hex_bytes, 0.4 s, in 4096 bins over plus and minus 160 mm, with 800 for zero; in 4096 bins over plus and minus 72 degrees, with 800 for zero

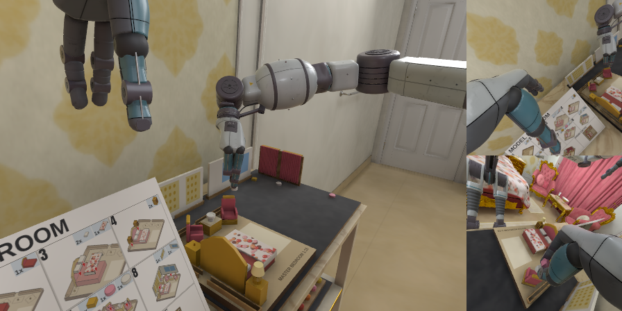R 15 332 734, 1 100 -7, -2 -7 -100, 2, tips 21 41 153, 25 70 155, 8 56 79. L -133 59 326, 0 100 0, 65 0 -76, 119, tips 22 14 152, 30 -130 154, 6 -130 154. Base. Camera 1287, 2 34 94, 100 -5 0

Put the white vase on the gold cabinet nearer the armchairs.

63CC677CC8017FC84BFFF800800800800800800800800800800800800800800800000800800800800800800800800800800800800
